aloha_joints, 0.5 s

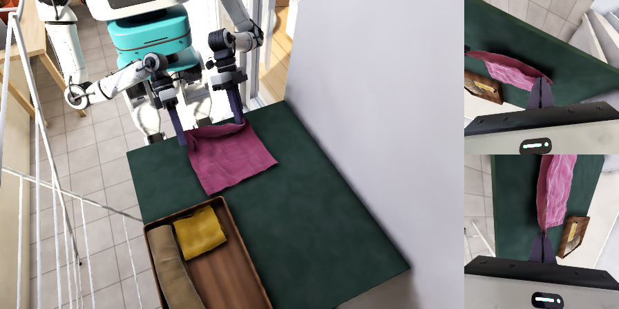R joints 23 13 -62 118 -14 -95 -30, 459 -29 57, 72 0 -69, 69 0 72, 2. L joints 11 26 -31 131 7 -97 -107, 451 176 63, 58 0 -82, -44 84 -31, 2. Torso joints 378. Base. Camera 1052 -74 784, -54 19 -82, 38 93 -3
[0.197, 0.449, -0.547, 2.283, 0.125, -1.692, -1.874, 0.01, 0.410, 0.229, -1.083, 2.059, -0.246, -1.666, -0.518, 0.02, 0.378, 0.000, 0.000, 0.000]

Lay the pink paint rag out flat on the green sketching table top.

[0.073, 0.512, -0.592, 2.333, 0.083, -1.633, -1.848, 0.00, 0.333, 0.245, -1.119, 2.084, -0.260, -1.683, -0.487, 0.03, 0.378, 0.000, 0.000, 0.000]
